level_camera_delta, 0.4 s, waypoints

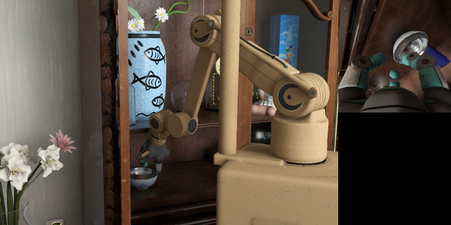R -65 491 1609, -18 90 40, -36 -44 82, 37, tips 0 -30 120, 25 14 119, -24 14 119. Camera 1162, 0 17 98, 100 0 0

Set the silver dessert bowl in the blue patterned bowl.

R513487479497500499507t500497500i503502501m497502500
